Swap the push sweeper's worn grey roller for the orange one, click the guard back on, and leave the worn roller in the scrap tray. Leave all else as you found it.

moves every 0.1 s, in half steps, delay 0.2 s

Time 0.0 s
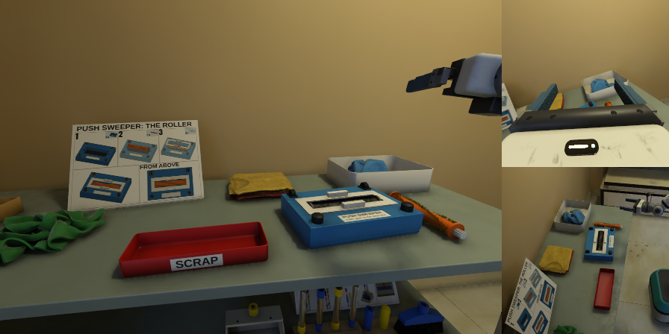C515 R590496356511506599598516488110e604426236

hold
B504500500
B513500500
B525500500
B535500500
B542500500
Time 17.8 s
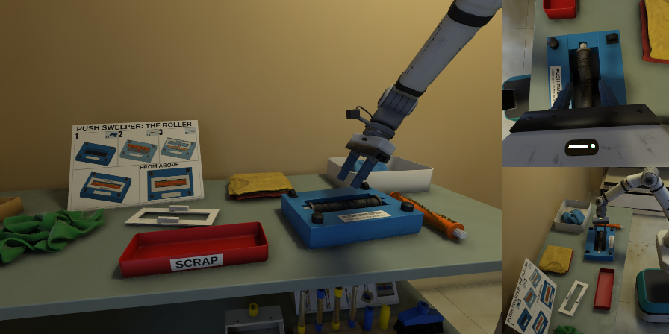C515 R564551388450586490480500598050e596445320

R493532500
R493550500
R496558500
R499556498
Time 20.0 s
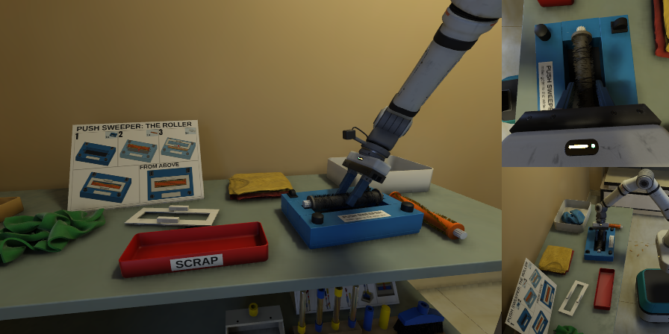C515 R562562388450586490480500598039e595449325

R421438472502502499500
R404464465503502501500
R394486464
R393494463503502501500
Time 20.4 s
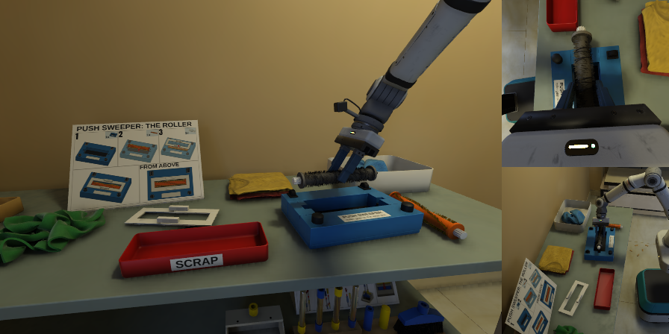C515 R553546384451587491481499598039e591441314

R392498461503504501500
R393500463
R393500463504502502500
R393500463504502502500
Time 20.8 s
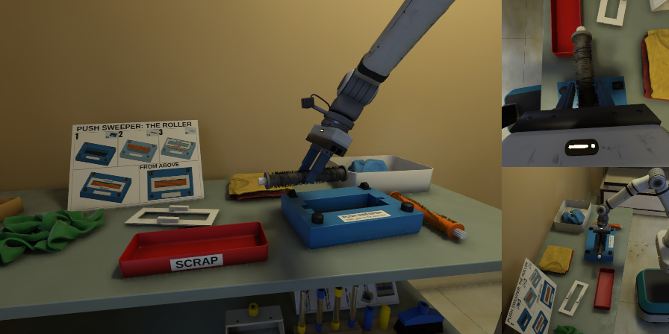C515 R531544377451587494483497598039e583439309

R393498463503504501500
R391498464503504501500
R391500464
R393500463504502502500
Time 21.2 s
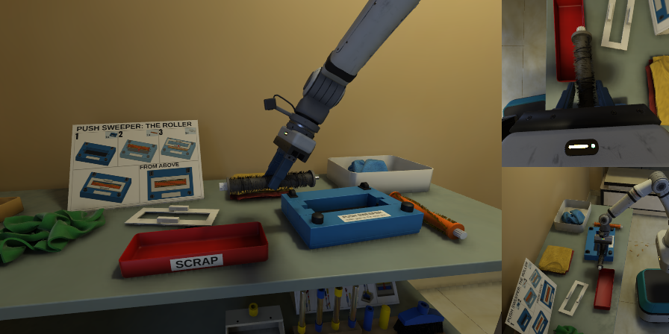C515 R509544369450587496484495599039e574439305

R396500463
R398498464503502501500
R410500469503502501500
R425502474
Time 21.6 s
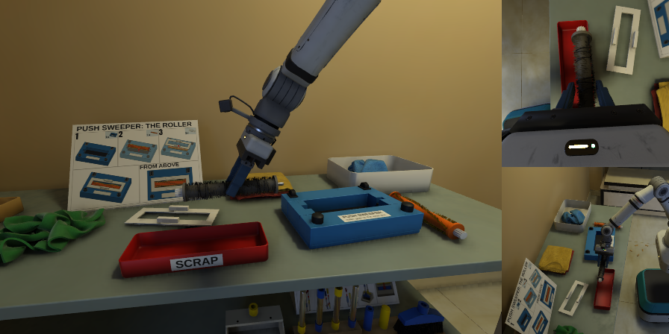C515 R487544362450587499486493599039e565441303

R453508483501502502500
R474514492
R492510498
hold
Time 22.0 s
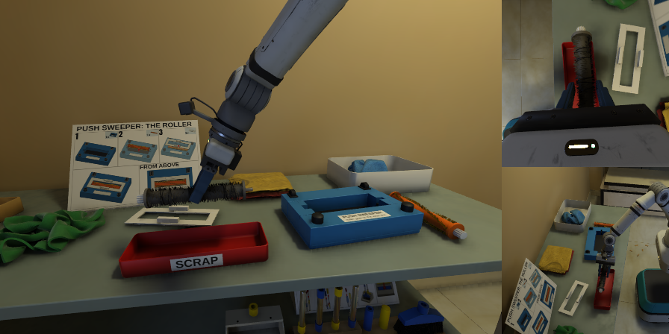C515 R471545357450587501487492599039e557444302

hold
R502500499
hold
hold
hold
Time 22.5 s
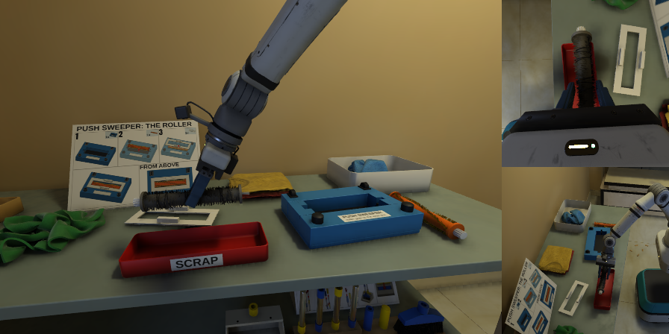C515 R470547357450586501488492599039e556445302

hold
R501516497
R501536495500498500500
R502558492501496502500
R502568492
R503576494500498500500
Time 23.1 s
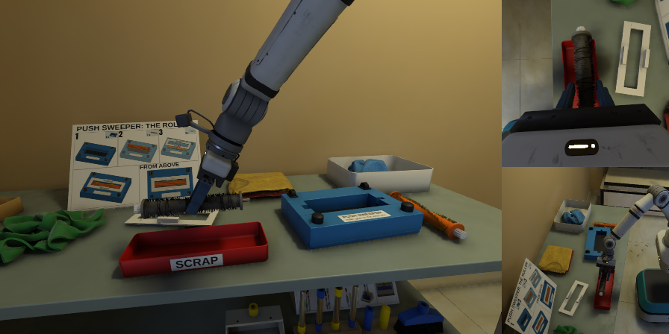C515 R470551356450586501487492599039e555446303

R502574496
R502564499
R502550499
R500536500
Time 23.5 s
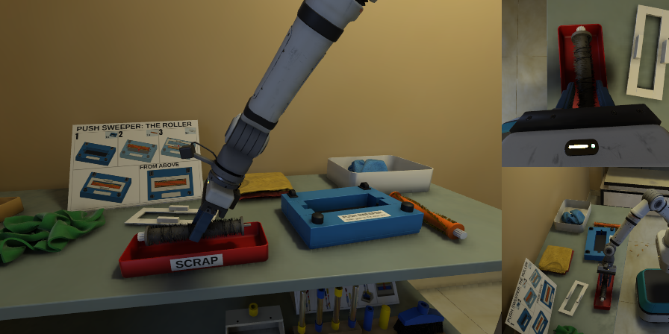C515 R471567355449586500485492599039e550451308

R500526500500500500510
hold
R502504499
hold
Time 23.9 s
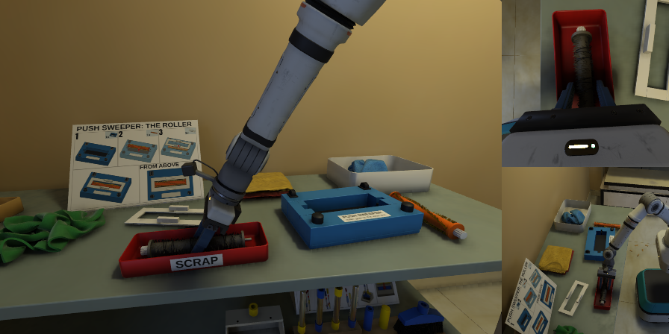C515 R471574355449586500485492599046e547455311

hold
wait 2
R500498500
R498498501
hold
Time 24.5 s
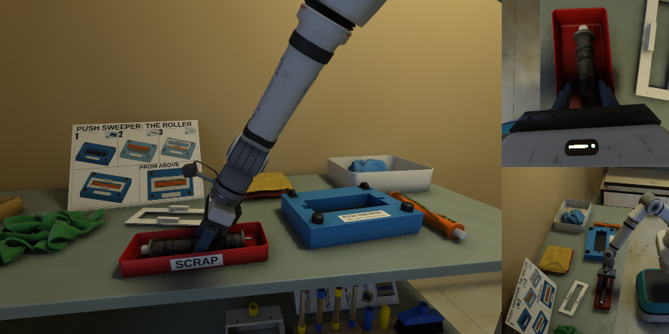C515 R471574355449586500485492599049e546456311

R500498500
hold
hold
hold
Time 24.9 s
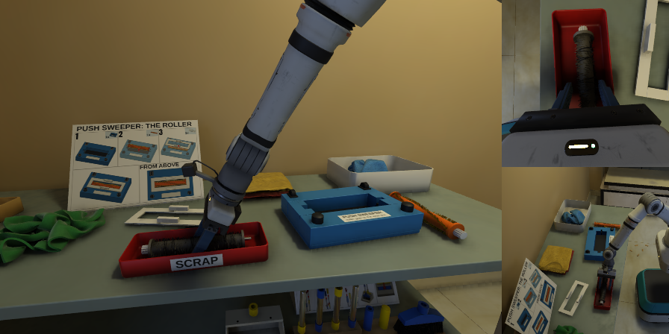C515 R471574355449586500485492599049e546456311

R499482498
R500460496
R501432495503498501500
R508416493504496500500
R518400494510486497500
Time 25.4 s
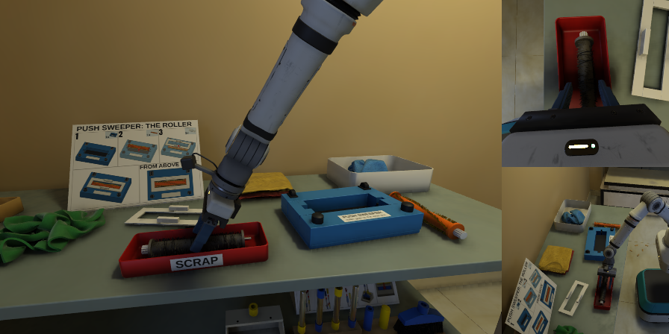C515 R471569354449586500485492599049e548454310

R532398495515476494500
R547418501525462490500
R558448504532450488503
R561476506536444486500
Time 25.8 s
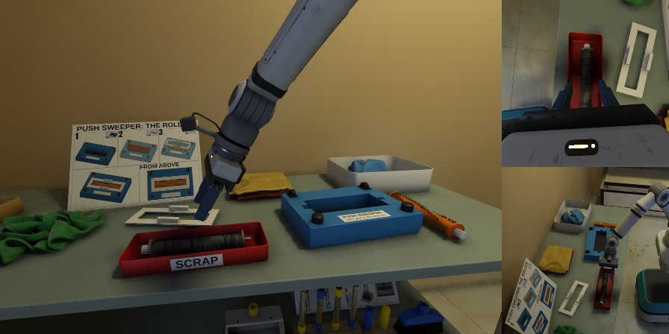C515 R475549353451587501473484595049e556444302

R563492510536442486500
R564500511536442486500
R564500511535442484500
R565500509534444483500
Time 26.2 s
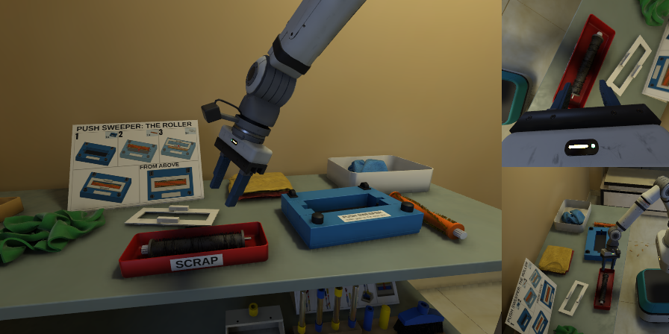C515 R488544355458591506438467571052e564438296

R566500510532444484500
R566502510531442482500
R564500511530440480503
R563500510529440479500
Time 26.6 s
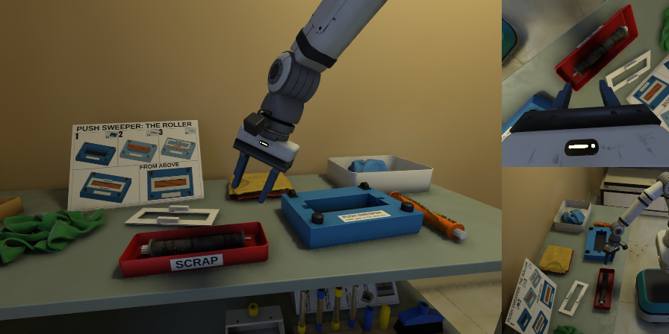C515 R501544357465593513413462531052e570435293

R563500510528442477500
R563500510526442478500
R564500511525442476500
R566500510523440475500
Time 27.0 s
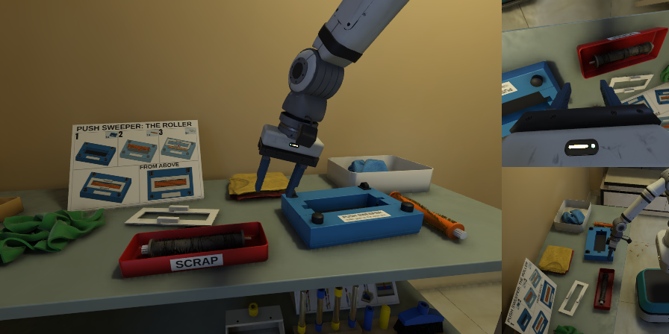C515 R514544359473594519404475486055e575433290

R566500510523440475500
R565500509522440474500
R564500511521442472503
R563500510518442471500
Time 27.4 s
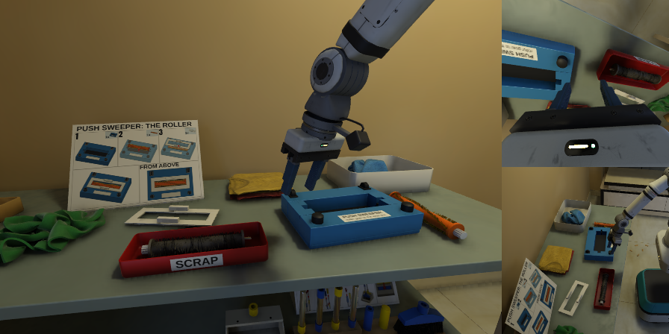C515 R527545361479595524417496445055e580431287

R564500511518442471500
R566498510517440469500
R566498510514440469500
R566500510514442469500
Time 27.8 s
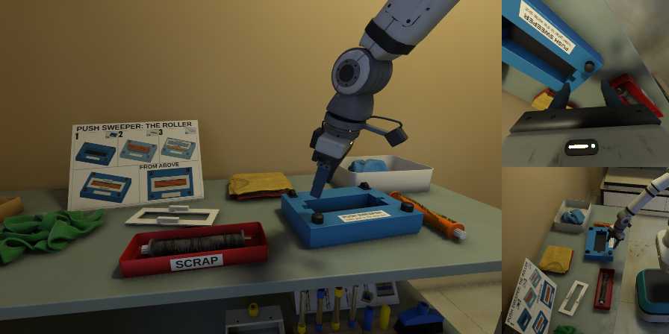C515 R541545363487595530448519417058e584430284

R565500509513442467500
R565500509511442466500
R564498511510442464500
R564498511508442465500
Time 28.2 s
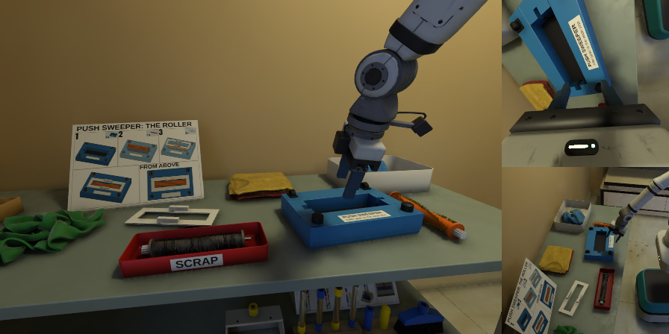C515 R554545365495594535492535407058e588429282

R563498510507442464500
R565498509506442462500
R565498509506442462500
R566498510503444461500
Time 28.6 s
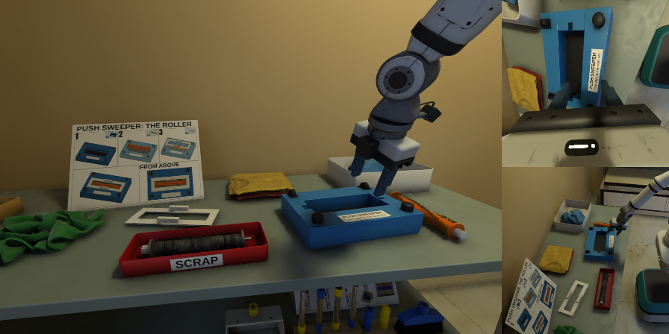C515 R567544367503592539539535415058e590428280

R566500510501444462500
R564498511500446461500
R565498509499446459500
R565498509498446457500
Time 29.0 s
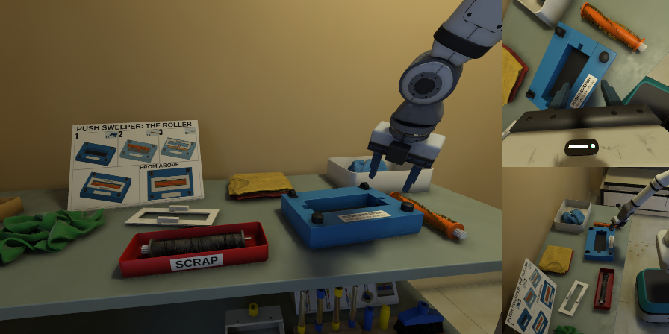C515 R580544369510589544577521439058e593428279

R563498510497446458500
R563496510495446459500
R561498509496450461500
R555498507498456464500
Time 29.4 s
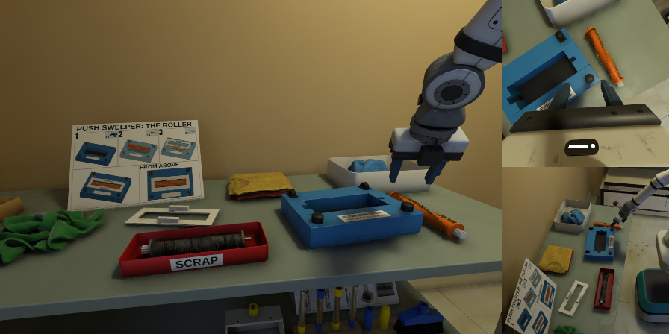C515 R593544371519586548596494473058e594428278

R543498507498462469500
R531496505499472478500
R523498503498482485500
hold
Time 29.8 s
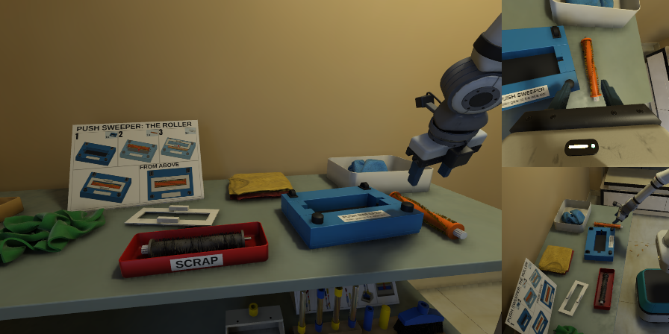C515 R604544372524582552595470504058e596428278

hold
R500500500
hold
hold
hold
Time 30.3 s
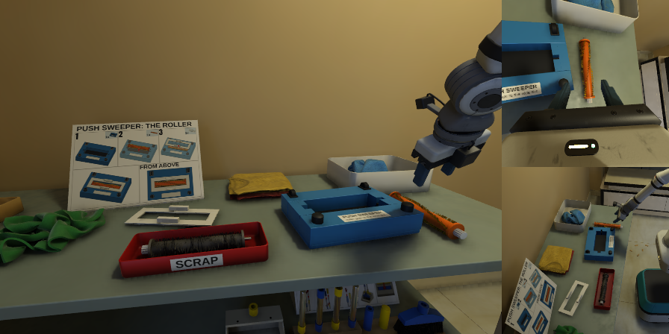C515 R606544372525581553594466509058e596428278

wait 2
R502508515498500501500
R506518534498500501497
R510532554497500502500
R512538569496500505500
R515544582494500506497
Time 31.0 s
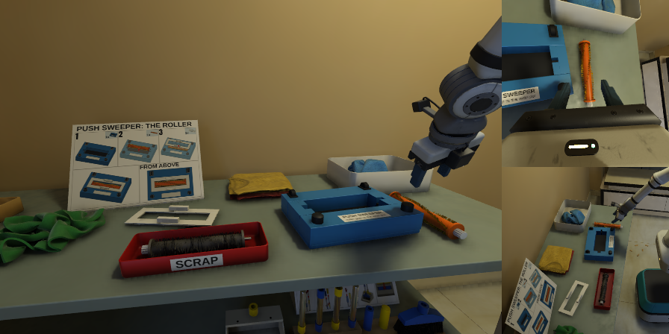C515 R607546377524582552594467509058e596429283

R515548586494500506495
R515550574496500505500
R515546554498500504500
R513536530
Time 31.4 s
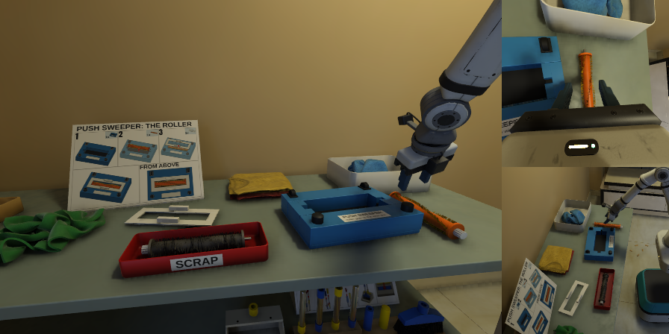C515 R610556393521585548595471510050e597434301

R508526514
R504514502
hold
R500500500
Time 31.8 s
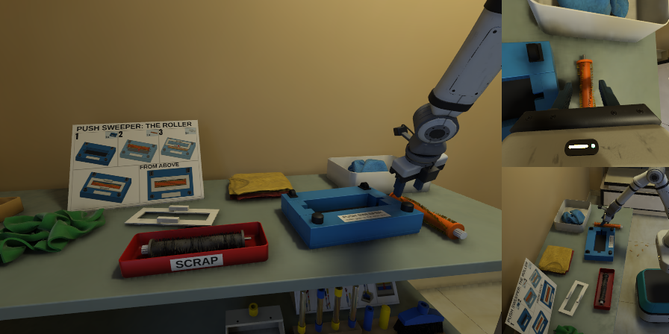C515 R612563399520586547595472510050e599440312

hold
hold
hold
R504514500
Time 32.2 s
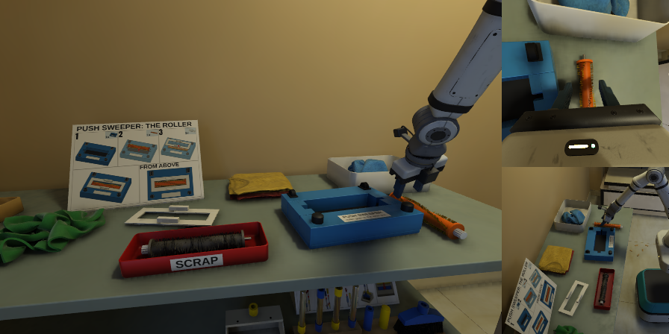C515 R612563399520586548595472510050e599440313

R510530501501502502500
R514540501
R514540501
R512534500
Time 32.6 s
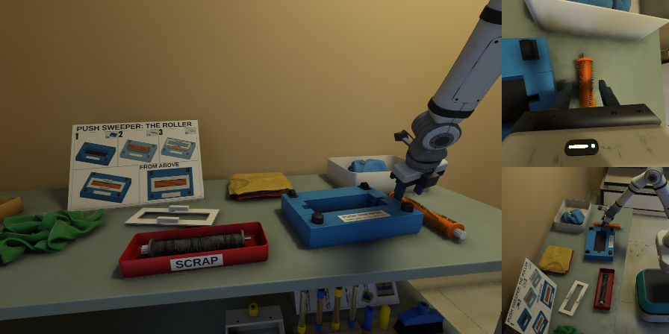C515 R613567399520586548596473510050e599442315

R507526500
R502514499
hold
hold
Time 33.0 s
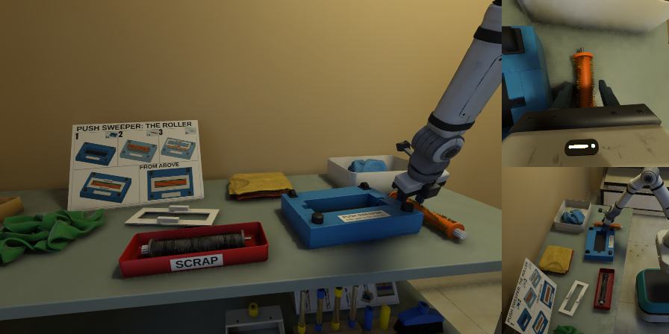C515 R615573399520586548596473509050e601445320

R500498500500500500460
R500498500500500500460
R501498502500498500460
R500500500500498500460
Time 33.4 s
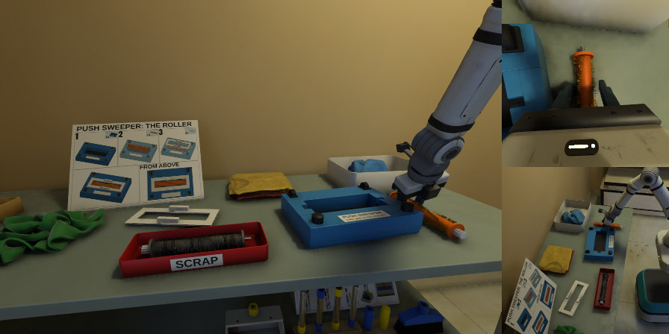C515 R615574399520586548596473509050e601445321

R500500500500500500460
hold
hold
hold
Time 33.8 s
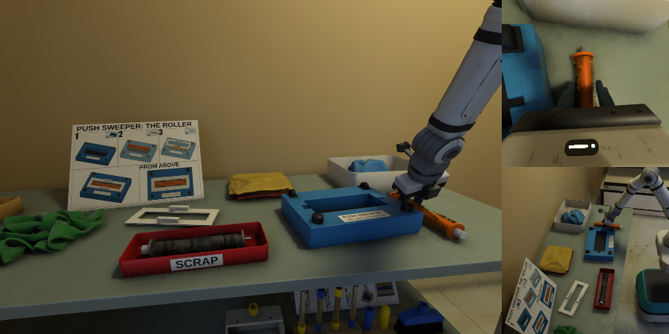C515 R615574399520586548596473510039e601445321

R496482500
R490462499
R485440497
R480428498
R478422499500502500500
